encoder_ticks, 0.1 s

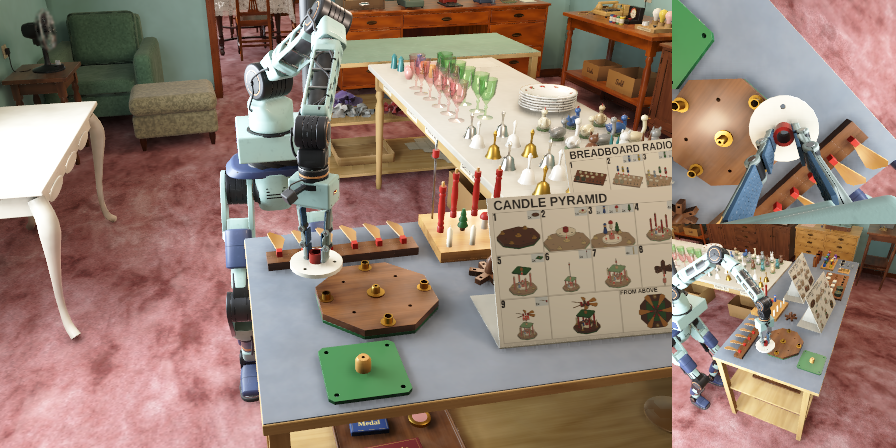R joints -30 54 -40 83 38 58 12, 600 48 108, -1 0 -100, -52 -86 1, 29. Torso joints 357. Base. Camera 1815 -101 794, -88 14 -45, 17 99 -2
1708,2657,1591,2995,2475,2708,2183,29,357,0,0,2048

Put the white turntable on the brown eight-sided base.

1698,2699,1602,2893,2471,2747,2243,19,357,0,0,2048
